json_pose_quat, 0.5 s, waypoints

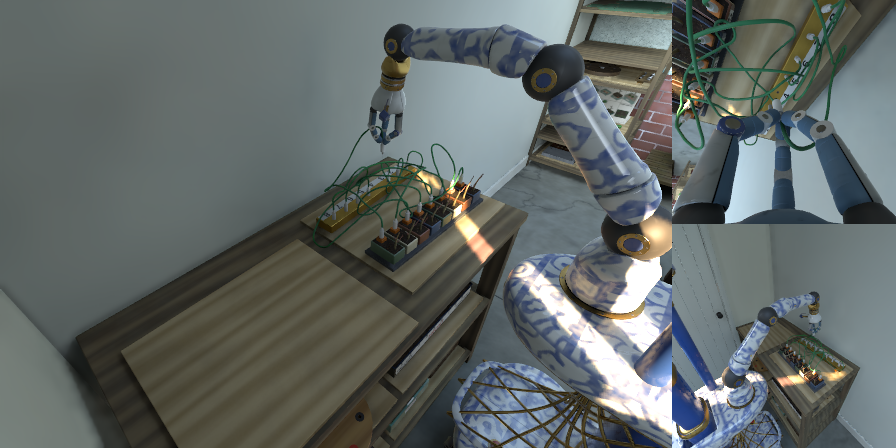R 660 19 1093, 18 -4 -98, 98 0 18, 1, tips 0 -14 147, 5 2 148, -6 2 148. Base. Camera 99 766 1537, 55 -55 -63, -72 -69 -3
{"arm": {"position": [0.660, 0.019, 1.093], "rotation": [0.075, 0.705, 0.703, 0.050], "gripper": 0.001, "thumb": [0.000, -0.014, 0.147], "index": [0.005, 0.002, 0.148], "middle": [-0.006, 0.002, 0.148]}, "base": [0.000, 0.000, 0.000]}

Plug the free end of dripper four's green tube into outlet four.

{"arm": {"position": [0.713, -0.015, 1.066], "rotation": [0.083, 0.704, 0.704, 0.044], "gripper": 0.003, "thumb": [0.000, -0.002, 0.141], "index": [-0.011, -0.006, 0.137], "middle": [0.012, -0.007, 0.137]}}
